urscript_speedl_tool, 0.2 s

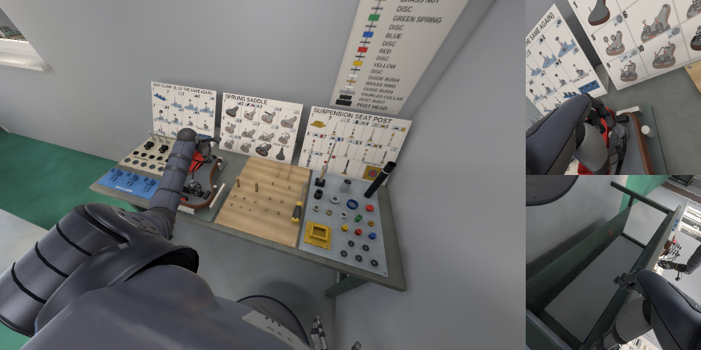R 234 746 -11, 52 30 80, -86 22 47, 96, tips 15 -12 123, 21 106 124, 4 106 125, -13 107 122, -28 104 102. L -263 585 629, 1 100 0, 6 0 -100, 4, tips 18 -33 106, 18 -61 108, 7 -43 72, -10 -40 64, -22 -39 57. Head 32 49. Camera 1449, 0 75 66, 100 0 0

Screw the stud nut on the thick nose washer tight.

speedl(in_tool([0.000, 0.000, 0.000, 0.00, 0.00, 0.00]), a=5) # right
rq_move(0) # right
set_thumb([0.000, 0.000, 0.000]) # right
set_index([0.000, 0.000, 0.000]) # right
set_middle([0.000, 0.000, 0.000]) # right
set_ring([0.000, 0.000, 0.000]) # right
set_little([0.000, 0.000, 0.000]) # right
speedl(in_tool([-0.005, 0.003, 0.005, 0.02, -0.01, -2.08]), a=5) # left
rq_move(255) # left
set_thumb([-0.002, -0.026, 0.000]) # left
set_index([0.003, 0.024, 0.001]) # left
set_middle([0.000, 0.001, 0.010]) # left
set_ring([0.002, 0.002, 0.006]) # left
set_little([0.005, 0.000, 0.014]) # left
set_head([0.00, 0.00])
